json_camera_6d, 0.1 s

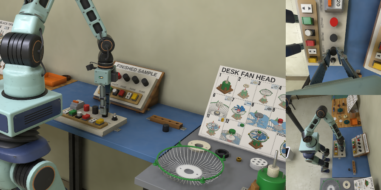R -160 56 1662, -5 93 35, 29 -33 90, 24. Base. Camera 704, 5 -93 -35
{"arm": {"position": [-0.160, 0.056, 1.662], "rotation": [-0.957, -0.144, 0.251, 0.286, -0.327, 0.901], "gripper": 0.024}, "base": [0.000, 0.000, 0.000]}

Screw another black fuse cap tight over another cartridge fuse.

{"arm": {"position": [-0.162, 0.055, 1.662], "rotation": [-0.699, -0.283, 0.657, 0.714, -0.216, 0.666], "gripper": 0.000}, "base": [0.000, 0.000, 0.000]}
